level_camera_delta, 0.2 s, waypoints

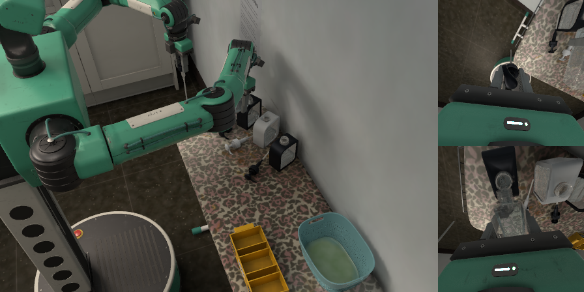R 1 1022 1176, -10 98 -15, 74 -2 -67, 56. L -189 924 1290, 0 100 -1, 60 -1 -80, 31. Base. Camera 1882, -4 72 69, 100 6 0

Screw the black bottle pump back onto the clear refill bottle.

R500502500504500497494 L500500500500500500469 B500500500
